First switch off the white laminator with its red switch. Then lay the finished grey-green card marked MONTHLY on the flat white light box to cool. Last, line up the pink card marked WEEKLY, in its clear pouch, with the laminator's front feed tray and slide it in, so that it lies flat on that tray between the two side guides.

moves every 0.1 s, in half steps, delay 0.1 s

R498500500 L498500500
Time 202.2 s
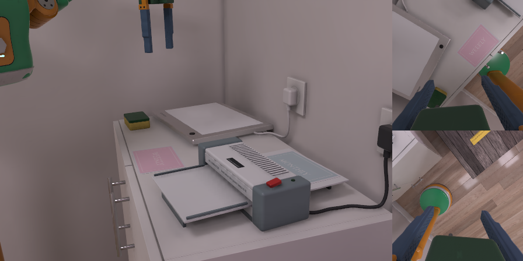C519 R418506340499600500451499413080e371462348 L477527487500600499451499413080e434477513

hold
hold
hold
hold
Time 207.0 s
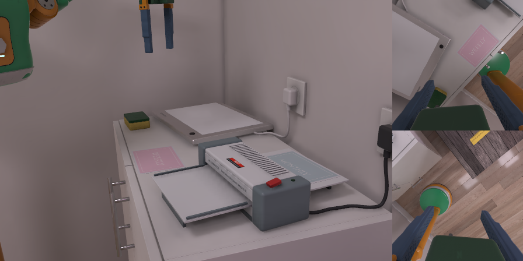C519 R418506340499600500451499413080e371462348 L477527487500600499451499413080e434477513

hold
hold
hold
hold
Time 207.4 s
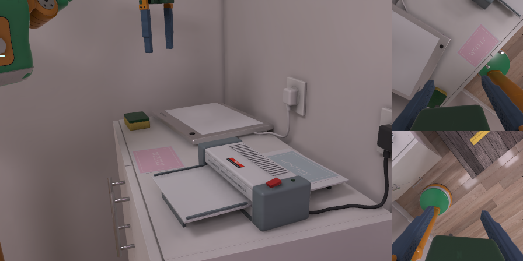C519 R418506340499600500451499413080e371462348 L477527487500600499451499413080e434477513

hold
hold
hold
hold
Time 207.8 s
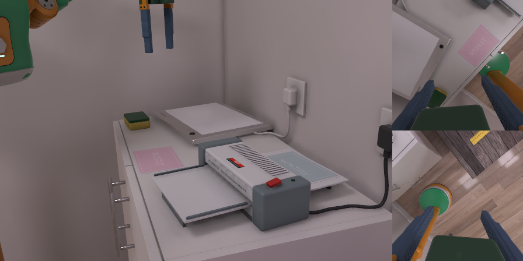C519 R418506340499600500451499413080e371462348 L477527487500600499451499413080e434477513

hold
hold
hold
hold
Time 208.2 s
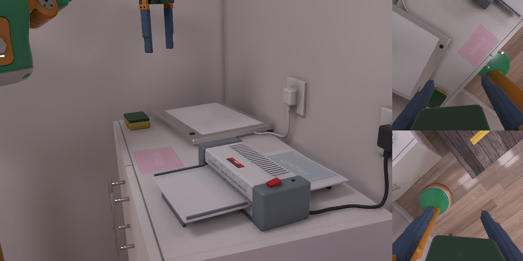C519 R418506340499600500451499413080e371462348 L477527487500600499451499413080e434477513

hold
hold
hold
hold
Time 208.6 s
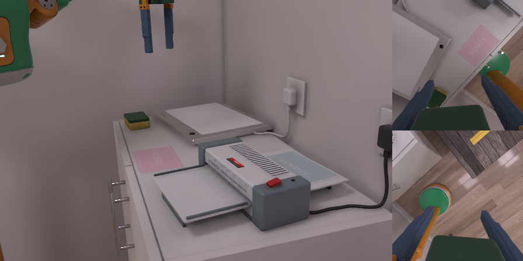C519 R418506340499600500451499413080e371462348 L477527487500600499451499413080e434477513

hold
hold
hold
hold
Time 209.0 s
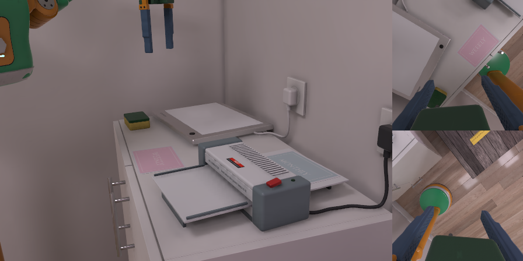C519 R418506340499600500451499413080e371462348 L477527487500600499451499413080e434477513

hold
hold
hold
hold
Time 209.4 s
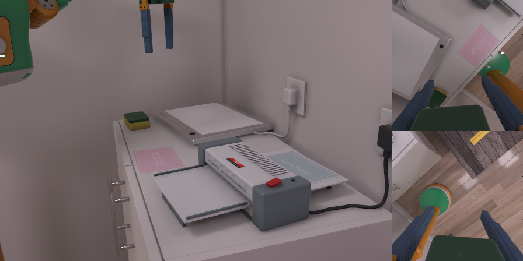C519 R418506340499600500451499413080e371462348 L477527487500600499451499413080e434477513

hold
hold
hold
hold
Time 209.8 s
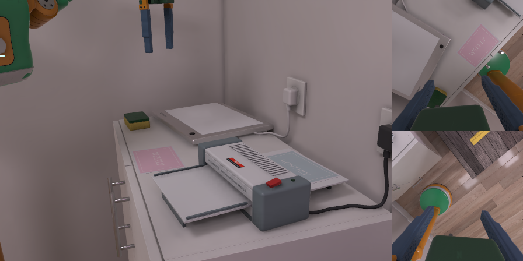C519 R418506340499600500451499413080e371462348 L477527487500600499451499413080e434477513

hold
hold
hold
hold
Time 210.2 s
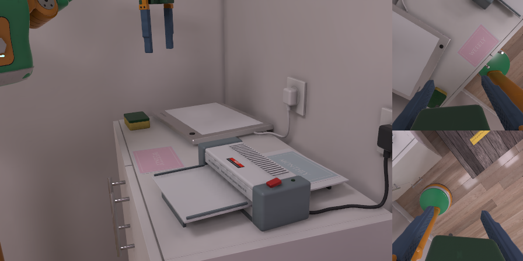C519 R418506340499600500451499413080e371462348 L477527487500600499451499413080e434477513

hold
hold
hold
hold
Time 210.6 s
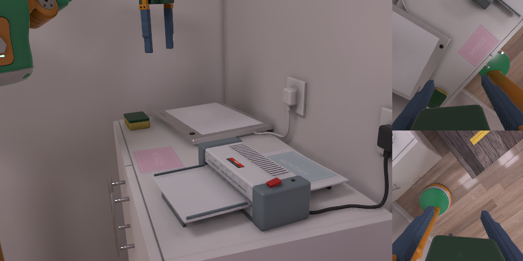C519 R418506340499600500451499413080e371462348 L477527487500600499451499413080e434477513

hold
hold
hold
hold
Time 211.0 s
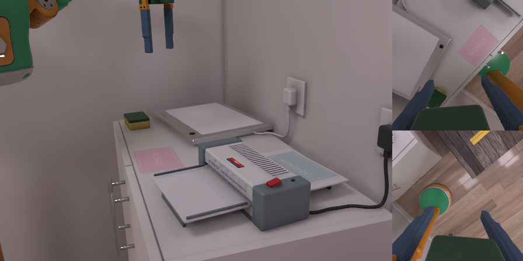C519 R418506340499600500451499413080e371462348 L477527487500600499451499413080e434477513

hold
hold
hold
hold
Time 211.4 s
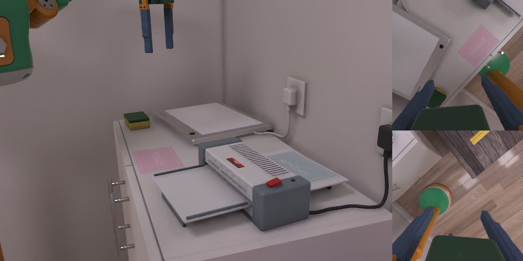C519 R418506340499600500451499413080e371462348 L477527487500600499451499413080e434477513

hold
hold
hold
hold
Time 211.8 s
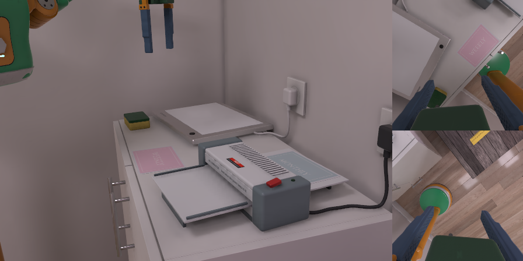C519 R418506340499600500451499413080e371462348 L477527487500600499451499413080e434477513

hold
hold
hold
hold
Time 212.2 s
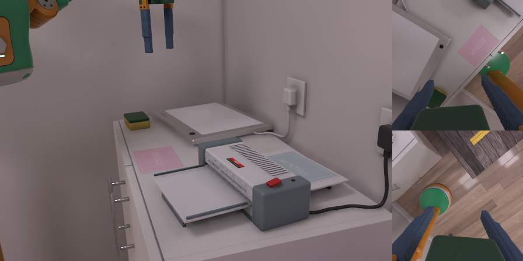C519 R418506340499600500451499413080e371462348 L477527487500600499451499413080e434477513

hold
hold
hold
hold
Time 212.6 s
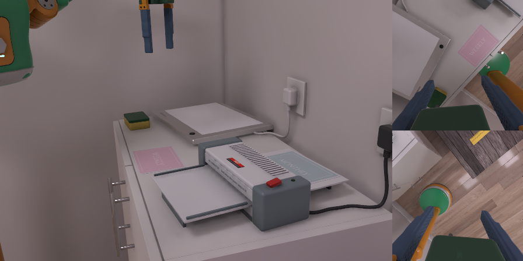C519 R418506340499600500451499413080e371462348 L477527487500600499451499413080e434477513

hold
hold
hold
hold
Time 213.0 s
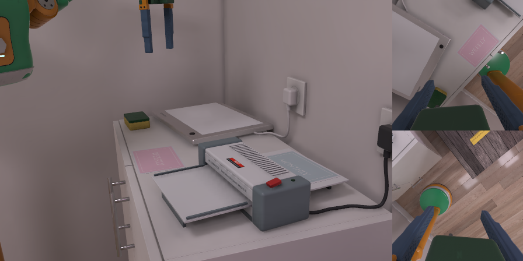C519 R418506340499600500451499413080e371462348 L477527487500600499451499413080e434477513

hold
L509504482494506487460
L524508462486514476460
L527506455484516472460
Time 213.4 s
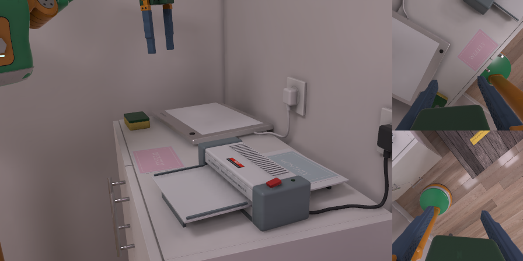C519 R418506340499600500451499413080e371462348 L480528482509599494447500415046e434479515

L528506457486516472460
L529506455486516472466
L531506453486518472500
L531506451486520472500
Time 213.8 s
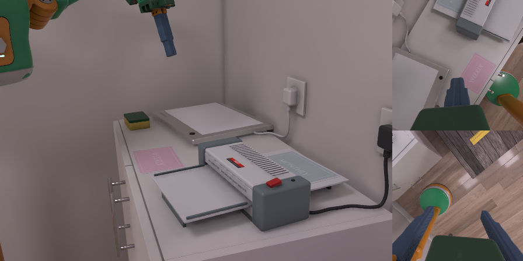C519 R418506340499600500451499413080e371462348 L487530472528594481437503423000e432483517

L531506449486520474500
L530504445486520472500
L532504442488522472500
L533504440492522473500
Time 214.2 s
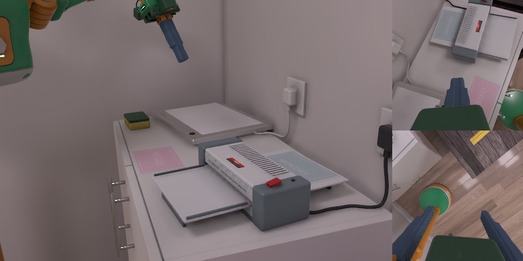C519 R418506340499600500451499413080e371462348 L494531460542585467427510433000e434486517

L535506438494524473500
L539508435496524474500
L538508433500526474500
L540508431506524475500
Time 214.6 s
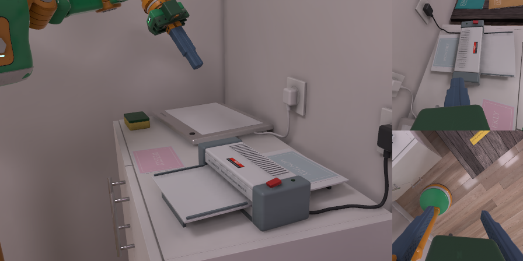C519 R418506340499600500451499413080e371462348 L503533446550575456418524447000e443497513

L540510431512522476500
L540512433517520477500
L539512435519520477500
L535510438521518477500
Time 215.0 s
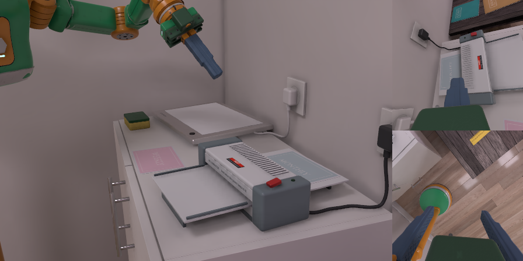C519 R418506340499600500451499413080e371462348 L512535431555571456417543465000e455512499

L535510440523518478500
L534510442523518478500
L534510444523516478500
L534510444523516478500
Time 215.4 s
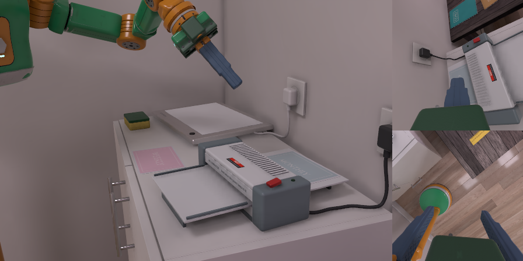C519 R418506340499600500451499413080e371462348 L520538417560569460421560486000e462515483

L534510444523516476500
L534510442520516475500
L534508442520518475500
L534508442518518473500
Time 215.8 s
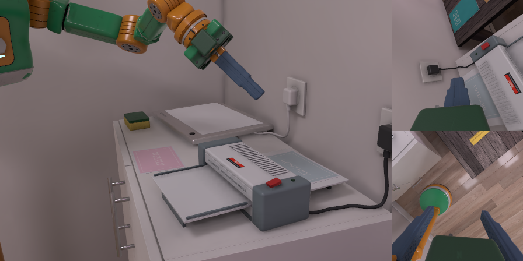C519 R418506340499600500451499413080e370462348 L528540403567564463433574507000e464515470

L533508440516518473500
L534508442514518474500
L530508447512518474500
L515504469507512483500
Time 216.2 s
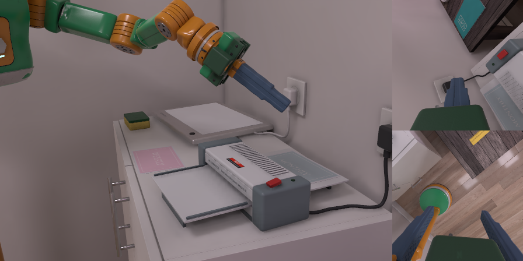C519 R418506340499600500451499413080e370462348 L535542390574555460451584524000e463514457

hold
hold
hold
hold
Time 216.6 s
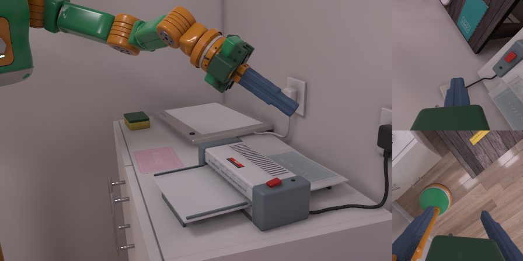C519 R418506340499600500451499413080e370462348 L536542388574553459454585525000e463514456

hold
L498502502
L496502503
hold
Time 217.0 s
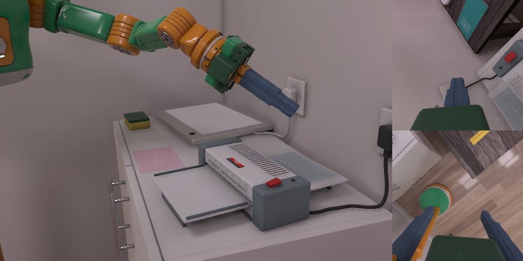C519 R418506340499600500451499413080e370462348 L536542388574553459454585525000e463515456

hold
hold
hold
hold
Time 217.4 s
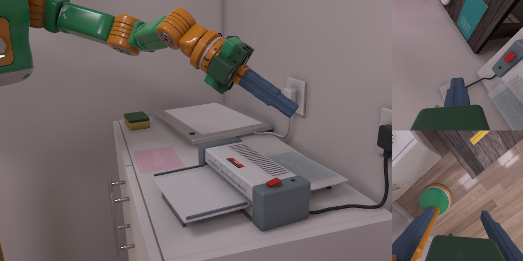C519 R418506340499600500451499413080e370462348 L536542389574553459454585525000e463515456

hold
hold
hold
hold
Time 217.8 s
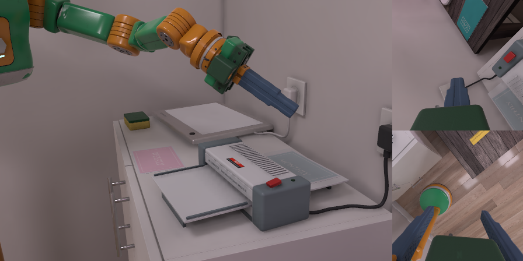C519 R418506340499600500451499413080e370462348 L536542388574553459454585525000e463515456

hold
hold
hold
hold
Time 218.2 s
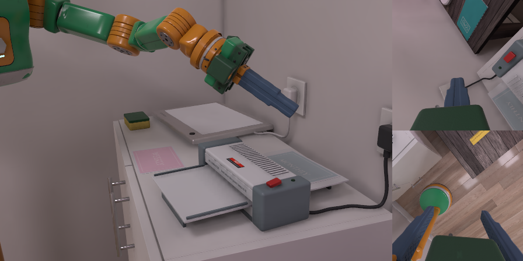C519 R418506340499600500451499413080e370462348 L536542389574553459454585525000e463515456

hold
hold
R498504502 L498502502
R498514502e504514499 L498514502e502510498
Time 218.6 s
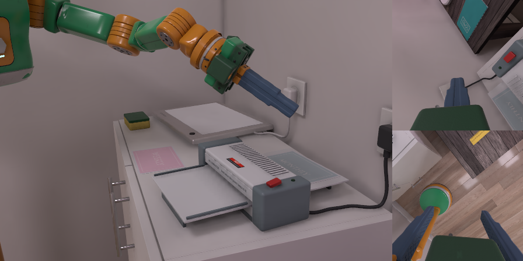C519 R418506340499600500451499413080e370462348 L536542388574553459454585525000e463515456

R498530502e504532501 L496530503e502526498
R498544502e502542500 L498542502e499540496
R498550502e502544498 L498548502e497544494
R498546502e502542498 L498546502e499542496
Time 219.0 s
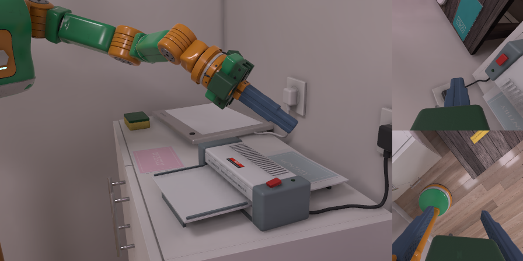C519 R418515340499600500451499413080e370471347 L536552388574553459454585525000e463523456

R498538502e504540499 L496540503e499538496
R496536503e504538499 L497536505e499536496
R499536504e504536499 L499534504e499534496
R498530502e507534503 L498530502e499532496
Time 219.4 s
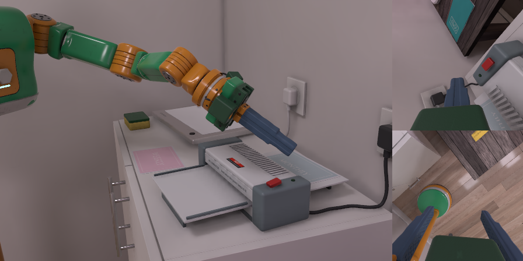C519 R418524340499600500451499413080e370479347 L536560389574553459454585525000e463531456

R498518502e507530507 L496518503e501526496
R498506502
L498498502
hold
